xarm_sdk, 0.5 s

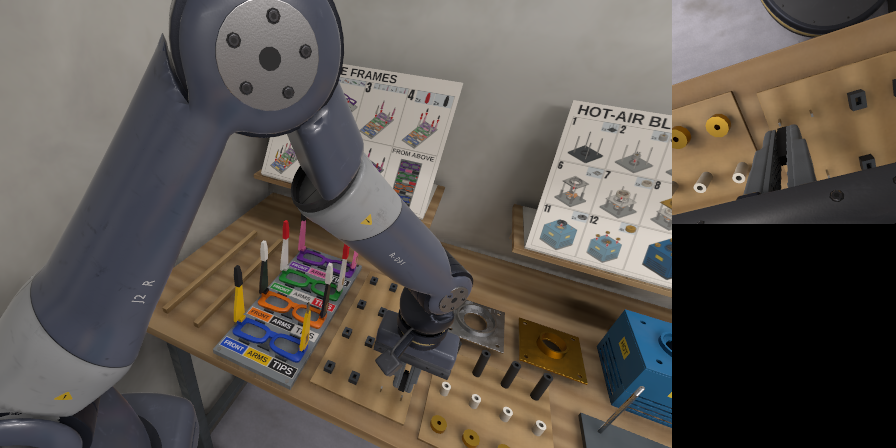R 144 -428 53, 0 0 -100, 56 83 0, 9. Camera -154 -221 568, 81 -19 -55, -18 -98 8
arm.set_servo_cartesian([144.4, -427.6, 52.6, -180.0, 0.4, 145.6])
arm.set_gripper_position(66)

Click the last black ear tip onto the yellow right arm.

arm.set_servo_cartesian([194.4, -362.3, 124.4, -180.0, 0.3, 145.6])
arm.set_gripper_position(0)
